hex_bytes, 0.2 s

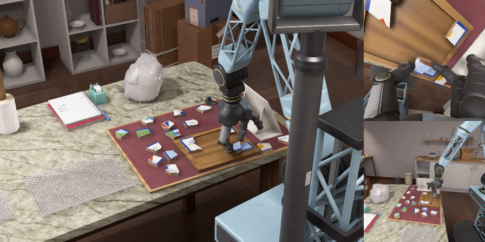R 154 1067 1573, 9 99 12, 60 -15 79, 42, tips 0 -35 176, 30 106 171, 0 31 178, -30 106 170. Base. Camera 1878, -1 53 85, 100 2 0

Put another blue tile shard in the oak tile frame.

7F67EF82D800800800D17800800800800800800800800800800800800800800800
